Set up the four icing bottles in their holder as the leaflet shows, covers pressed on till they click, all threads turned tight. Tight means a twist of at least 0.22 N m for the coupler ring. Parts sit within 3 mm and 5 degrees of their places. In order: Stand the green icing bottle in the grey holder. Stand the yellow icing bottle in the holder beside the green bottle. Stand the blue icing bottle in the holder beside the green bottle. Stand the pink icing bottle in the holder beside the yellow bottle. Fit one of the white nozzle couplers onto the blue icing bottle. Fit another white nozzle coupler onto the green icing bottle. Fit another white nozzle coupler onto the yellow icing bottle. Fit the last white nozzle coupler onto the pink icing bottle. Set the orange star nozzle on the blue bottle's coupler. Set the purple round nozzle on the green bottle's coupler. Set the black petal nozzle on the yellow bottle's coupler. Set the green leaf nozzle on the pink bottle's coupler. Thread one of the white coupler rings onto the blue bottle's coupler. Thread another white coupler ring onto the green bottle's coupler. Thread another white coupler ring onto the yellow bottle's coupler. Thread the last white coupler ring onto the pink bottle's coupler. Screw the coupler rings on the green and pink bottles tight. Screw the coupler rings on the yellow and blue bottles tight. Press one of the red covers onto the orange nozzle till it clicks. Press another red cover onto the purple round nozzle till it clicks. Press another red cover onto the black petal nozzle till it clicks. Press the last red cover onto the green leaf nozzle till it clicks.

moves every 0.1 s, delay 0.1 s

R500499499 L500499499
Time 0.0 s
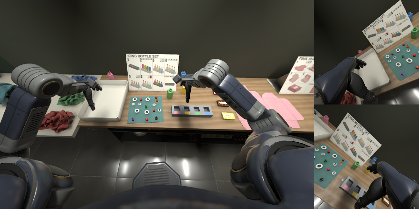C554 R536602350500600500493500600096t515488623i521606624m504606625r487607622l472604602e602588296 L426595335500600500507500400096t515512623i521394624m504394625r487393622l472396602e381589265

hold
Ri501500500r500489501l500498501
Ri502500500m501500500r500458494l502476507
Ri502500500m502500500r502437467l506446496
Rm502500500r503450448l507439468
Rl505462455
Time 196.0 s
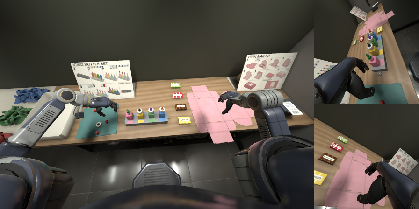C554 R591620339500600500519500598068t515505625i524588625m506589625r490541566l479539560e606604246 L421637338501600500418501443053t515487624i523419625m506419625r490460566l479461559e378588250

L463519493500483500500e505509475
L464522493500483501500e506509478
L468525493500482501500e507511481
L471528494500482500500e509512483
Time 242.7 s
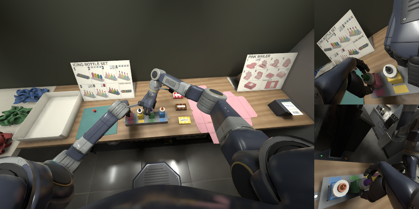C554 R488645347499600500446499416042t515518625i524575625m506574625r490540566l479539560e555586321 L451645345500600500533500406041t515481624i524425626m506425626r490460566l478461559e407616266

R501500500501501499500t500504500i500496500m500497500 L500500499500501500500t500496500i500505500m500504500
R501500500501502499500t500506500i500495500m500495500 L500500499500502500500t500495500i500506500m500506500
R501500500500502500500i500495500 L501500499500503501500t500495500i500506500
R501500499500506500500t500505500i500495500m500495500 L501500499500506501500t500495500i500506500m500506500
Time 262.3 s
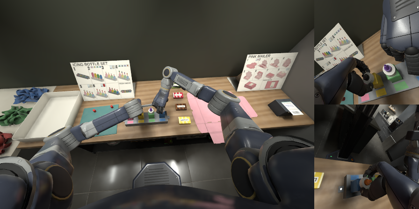C555 R507644349501600500437501422028t515526624i524568625m506569625r490540564l479539558e574590314 L470644346500600500506500400028t516474624i524431625m506431625r490460565l479461558e398600283

R500499499500552501500t503531488i498483495m500483493r500500497 L500500498500553500500t502469488i498517495m499517494r500500497l501499497
R500499499500545501500t503530489m500483494l501501498 L500499499500546499500r500500497
R500499499500538501500t503528490m500484494r500500497l500500498e520514474 L500499500500538499500r500500497l500500498
R500500499500535500500t503526491i497486496m499486495l500500498 L500499500500534499500t501471489i498515496m500515495r500500497l500500498
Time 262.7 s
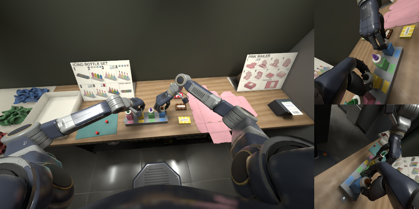C554 R507644349500600500401500484026t515527624i525567625m506568625r490540561l479540555e587598301 L470644346499600500437500422026t516473624i524432625m505432625r490460561l479460555e387582285

R500500499500533500500t503523492i497489497m500488495r500501497l500500498 L500499500500533499500t501473490i498514496m501513495l500500498
R500500499500533500500t503521493i498490497m500489496l500501498 L500499500500533499500t500475491i499512497m501512496r500499497l500499498
R500500499500533500500t502520494r500501498l500501498 L500499500500533499500t500476492l500499498
R500500499500536500500t502519495i499490498m500490497r500501498l500501498 L501499500500537500500t500477492i499511497m500511496e516519510
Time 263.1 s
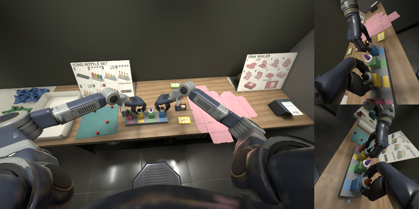C554 R507644349500600500406500534027t515526624i524568625m506568625r490541558l479540553e591604292 L470644346500600500407500462027t516473624i524432625m506432625r490459558l479460552e388578289

R500500499500543499500 L501499499500544500500t500478493r499499499l500499499
R500500499500548499500r500501499l500501499 L501500498500549500500t500480494i498510498
R500500499501552500500 L501500499500552500500m499511497r500498499
R501500500501554500500t502519495i498492498m500491497r499502499e463521497 L500499499500554500500m499510497e543489539
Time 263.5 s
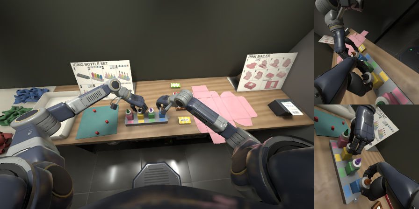C554 R507644349500600499448501585027t515526624i525567625m506568625r490542556l478541551e582615284 L470644346501600500404500529027t516474624i524432625m507431625r490458556l478459551e401582300

R501500500500555499500t502518495 L500499499500554500500t500480494e547483539
R501500499500546499500 L501499499500546501500
R501499498501525499500 L501499499500525501500e525490516
R501499498
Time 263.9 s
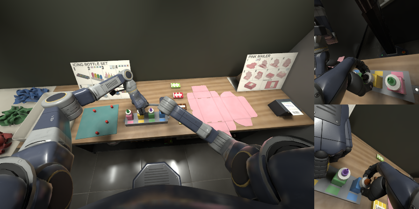C555 R507644349499600500516500599027t514526624i524567625m506568625r490543556l478542551e569618287 L470644346501600499446501584027t516474624i523432625m506431625r490457556l478459551e416576311

hold
hold
hold
R500500499500499500500t502515496i499493498m500492497 L500499499500499500500t500482495i499508498m500509497
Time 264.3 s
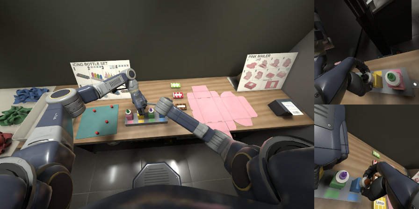C554 R507644349500600500519500598027t514526624i524567625m506568626r490543556l478542551e569618288 L470644346501600499448501585027t515474624i523432625m506431625r490457556l478459551e416576312

R500500499500495500500t501506499i499497499m500497499 L500499499500495500500t500492498i500504499m500504499
R500500499499478500500t500499500i500501500m500501500e517497493 L500500499500476500500t500501500i500499500m500499500
R501499499499461500500t499498500i500502500m500502500 L500500499501456501500t500502500i500498500m500498500
R501499499500454500500t499498500i500503500m500504500e535490492 L499499499501447500500t501503500i500497500m500497500e455510466
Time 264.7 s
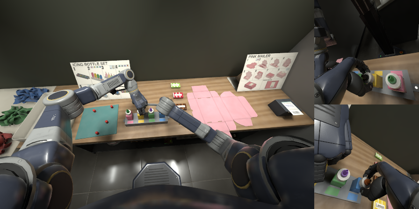C555 R507644349500600499504501600029t515524624i524568625m506569626r490543556l478542551e572618286 L470644346501600499435501576029t515475624i524431625m506431626r490457556l478459551e412577309

R500500499501453500500t499497500i500504500m500504500 L500499498500446499500t501503500i500496500m500496500
R500500499500454501500t500495500i500505500m500505500r500498504l501498502 L500499498500448500500t501504500i500496500m500496500r500500503l500500502e465504466
R501499499500457501500t500496500m500503500r500499504l501498503 L500500499500451500500r500501504l500501503
R502499500500462501500t500498500r500498507l501498506 L500499500501456500500t500502500r500502507l501502506e479491480
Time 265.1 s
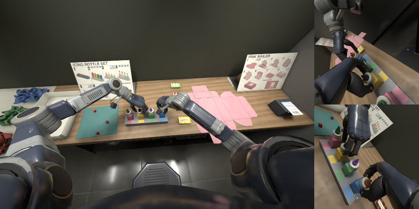C554 R507644349501600500432501573040t515520624i524574625m506574626r490542558l478541552e589609288 L470644346500600500400500496038t516479624i524426625m506426626r490457557l478459552e391580292

R501499500500466501500 L501499499501462500500
R500499499500468501500r500500503l500499503 L501500498500465499500r499499503l500500503e492505486
R500499499499468501500r500500502l500500502 L501500497500465499500r500500502l500500502e499528481
R500499499499468500500r500500502l500500502 L501499498500463500500r500500502l500500502
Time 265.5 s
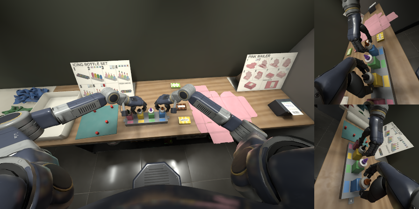C554 R507644349500600500405500530042t515519624i524575625m506575626r490541563l479539557e591601295 L470644346500600500419500442040t516480624i524425625m506425626r490458563l478460557e387582284

R500499499500467500500 L500499500500462500500
R500500499500463500500r500500502 L500500500500457500500r500501501
R500500499500457500500 L500499500500450501500r500501501
R500499499500453501500e470479533 L500499500500446501500
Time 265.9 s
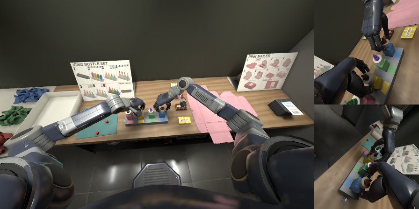C554 R507644349501600500403501476042t515519624i524575625m506575626r490541566l478539559e584595307 L470644346501600500468500405040t516481624i524425625m506425626r490459565l479461559e395599281

R500499500500452501500 L500500500500445501500
R500500500500452500500 L499501499500461502500
R500500499500453500500e458479525 L499501497500484502500
R500499498501467500500
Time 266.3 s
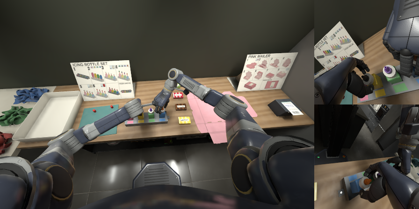C555 R507644349499600500444499417042t515519624i524575625m506575626r490541566l478539559e567585319 L470644346500600501532501405040t516481624i524425625m506425626r490460566l479461559e409608285

R499498498501487500500
hold
R501500499500500499500
hold
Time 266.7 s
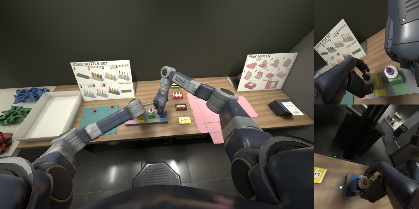C554 R507644349499600500463500407042t515519624i524575625m506575626r490541566l478539559e566584320 L470644346500600501533501406040t516481624i524425625m506425626r490460566l479461559e410608285

R501500499500500500500
L500500499
hold
Rt500505500i500495500m500494500 Lt499496500i500505500m500505500
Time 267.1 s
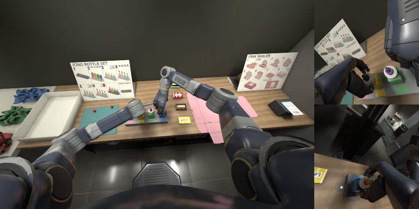C555 R507644349500600500463500407042t515519624i524575625m506575626r490541566l478539559e565584320 L470644346500600501533501406040t516481624i524425625m506425626r490460566l479461559e409608285

R500500499500501500500 L500499499500501500500
R500500499500502500500t500505500i500495500m500494500 L500500499499502500500t500496500i500505500m500505500
R500499499500503500500t500504500i500495500m500495500 L501500499499502500500t500497500i500505500m500505500
R500499499500509500500t500504500i500495500 L500499499500509500500t500497500e491494498
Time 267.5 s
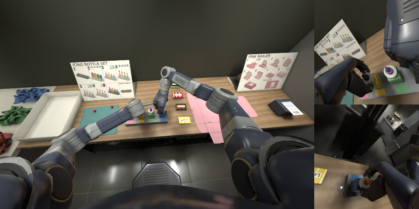C554 R507644349500600500461500408031t515523624i524570625m506569626r490541566l478539559e565584320 L470644346500600500531500405031t515477624i524431625m506430626r490460566l479461559e409607285

R500500499501528500500t501508498i499496499m500495498r500500499 L500499499500529500500t501493499i499503499m500504498
R500500499501546500500t502521494i498491497m499490495r500500497l501501498e540519477 L500500499500546500500t502479494i499509497m500509496r500500497l500500498e460476485
R501500498500554500500t504528490i498488496m499487494 L501500498500553499500t503468489i498514496m500514494
R501500499500552500500t504525492r500500497l501501497e538521467 L501500498500553499500t502470490r500500497l501500497
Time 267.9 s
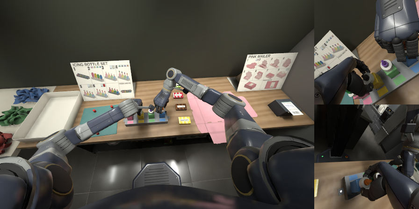C554 R507644349501600500421501438027t514525624i524567625m506567625r490541564l479540558e580592311 L470644346499600499482499402027t516475624i524433625m506433625r490460564l478460558e395598281

R500499499500545501500t504525492i498487497r500500497 L500499499500546499500i498515496m500515495r500500497
R500499499500539501500l500500498 L499499499500539499500t501473491m500514495r500500497l501499498
R500499499500536500500t503523493i498488497m500488496r500500497l500500498e516511477 L500500499500536499500t501474491i498513496m500513495r500500497l500499498
R500499499500536500500t503521494i498489497m500489497l500500498 L500500499500536499500t500477493i499511497m500512496r500500497l500500498
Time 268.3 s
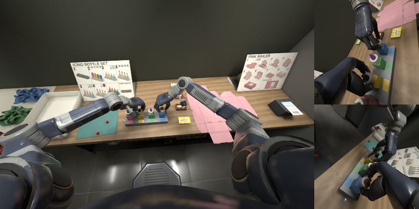C554 R507644349500600500400500501027t515526624i524567625m506567625r490541561l479540555e590598299 L470644346499600500424499435027t516475624i524433625m506433625r490460561l479460555e387582285

R500500499500536500500t502520494i498490497m500490497r500501497l500501498 L500499499500536500500t500479494i499510497m500510496l500500498
R500500498500537500500t502518495r500501497l500501498 L500499499500537500500t500481495i499509498m500510497r500499498l500499498
R500500498500542499500t502517496i499491498m500491497l500501498 L500500499500542499500t500483495i498508498m500509497l500499498
R500500499500546500500t502516496i499492498m500492497r500501498l500501498 L500500499500547499500r499499498l500499498
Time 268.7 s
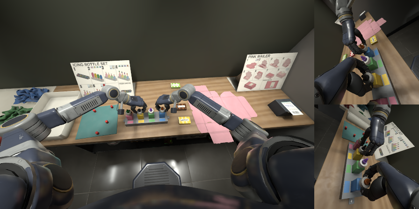C554 R507644349500600500416501554027t514526624i524567625m506567626r490542558l478541552e591605290 L470644346499600500401499485027t516475624i524433625m506432625r490459558l479459553e392583291

R500500499500550500500 L500499499500550500500t500484496i499508498r499499499e533494536
R500499499500553499500t503515496i498493498m500493497r500501499 L500499499500553500500t500483496
R500499500500554499500e459518506 L500500500500554500500t500482495r500498499e546487538
R500500499501552499500 L500499499500552500500
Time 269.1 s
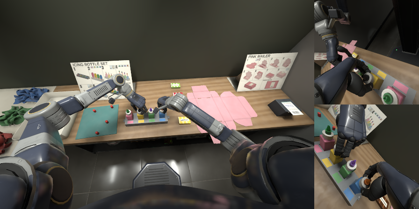C554 R507644349499600499477501597027t514525624i524567625m506567625r490542556l478542551e577616286 L470644346500600500419501559027t516475624i524433625m506432625r490458557l478458551e408579307

R500500498501534499500t503517496i499492498m500492497 L500499499500534500500
R500499498500513499500t503518495i499491498m500491497
Rt503519495 L500499498501502501500
hold
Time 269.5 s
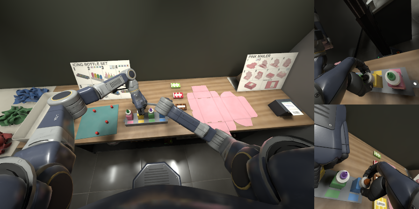C555 R507644349499600500518500598027t514525624i524567625m506567625r490543556l478542551e570618288 L470644346501600499449501586027t516475624i524433625m506432625r490457556l478458551e416577311

Rt503518495
hold
hold
R501500499500499500500t501510498i499495499m500495499 L500499499500499500500t500490498i499505499m500505498
R501500499500495500500t500501500i500499500m500499500 L500499499500494500500t500499500i500501500m500501500
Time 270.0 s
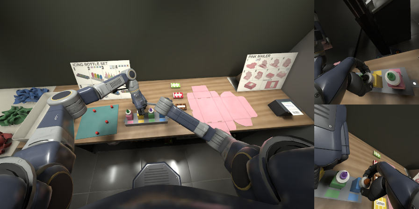C555 R507644349500600500518500598027t515525624i524568626m506567625r490543556l478542551e570617289 L470644346500600500449500586027t516475624i524433625m506432625r490457556l478458551e416577311

R500499499500476500500t500499500i500501500m500501500e520496494 L500499499500475500500t500501500i500499500m500499500e479503489
R499500498500455500500t500498500i500503500m500503500 L500500498501456500500t500502500i500497500m500497500
R500500498500447500500t500497500i500504500m500504500e541483495 L500500498500447500500t501503500i500496500m500496500e457512467
R500499499500446500500t499495500i500506500m500507500r500499502l500499501 L500499499500446500500t501505500i500493500m500494500r500501502l500501501
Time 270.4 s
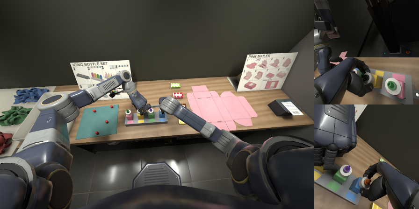C554 R507645349500600499472501596033t515522624i524570626m506570626r490543556l478542551e582614286 L470645346500600500416499554032t515477624i524430626m506430626r490457556l478458551e402581302

R501500499500448500500t500495500r500499504l501498503 L500499499500448500500t500505500i500495500m500496500r500503503l500501503e466507465
R501500499500451501500t500498500m500503500r500499503l501498506 L500499499501451500500t500502500i499497500r500502506l500501503
R502499500499455501500r500499506l500500504 L500500499501456500500r500501504l501501506e478494478
R501498500499459501500l500499502 L500500498500460499500t500499500r500500503e485495484
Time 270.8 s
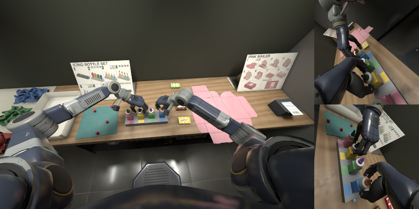C554 R507645349502600500413502550042t515518624i524575626m506575626r490541560l479540555e593600294 L470644346499600500402499479042t515482624i524425626m506425626r490460561l478460554e389581289

R500498500500462501500r500499505l500500502 L501499498500462499500r500500502l501501504e494513482
R499499500500462501500r500500502 L501499498500462500500r500500502l500500502e503531480
R499499499500462501500r500500502 L501499499500461500500r500500502
R500499499500460501500l500500501 L500500499501460500500r500500502l500500501
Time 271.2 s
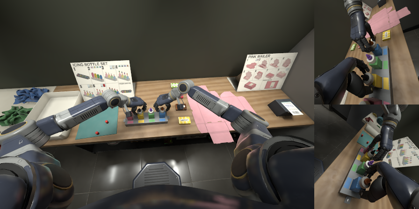C554 R507645349501600500400501492042t515518624i524575626m506575626r490540565l478540558e588594304 L470645346500600499430499429041t516481624i524425626m506425626r490460564l479461559e389590281

R501499499500454500500 L500500500501454501500r500500502
R500499499500449500500l500500501 L500499500500448501500
R500499500500446500500 L500499500500445501500e544533512
R500499500500449500500 L499500499500448501500
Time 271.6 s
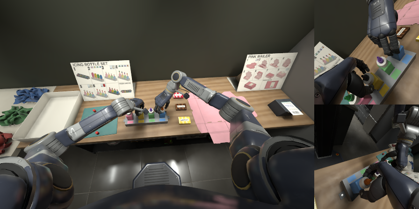C554 R507644349500600500430500428042t515518624i524575626m506575626r490540566l478540559e572587317 L470644346501600500494500400041t516481624i524425626m506425626r490460566l479461560e403606281

R500499499500469500500l501499501 L499501497500468501500
L500501497499489501500
R501499498500499499500
L500500498500500501500
